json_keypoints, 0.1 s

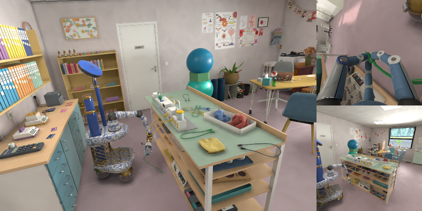R 403 -206 342, -34 -75 -57, 23 53 -82, 12, tips 0 -12 144, 14 5 145, -13 5 146. Base. Camera 179 -1975 1660, 21 91 -36, 96 -26 -8
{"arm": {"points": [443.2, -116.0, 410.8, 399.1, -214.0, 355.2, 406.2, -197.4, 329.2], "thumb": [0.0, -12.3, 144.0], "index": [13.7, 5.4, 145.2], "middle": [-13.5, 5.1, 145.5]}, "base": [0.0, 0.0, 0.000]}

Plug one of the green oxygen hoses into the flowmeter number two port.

{"arm": {"points": [443.3, -116.0, 430.1, 400.4, -211.0, 369.8, 404.9, -200.5, 353.3], "thumb": [0.0, -11.8, 143.9], "index": [5.7, 4.2, 141.6], "middle": [-6.0, 3.9, 142.5]}, "base": [0.1, 0.0, 0.000]}
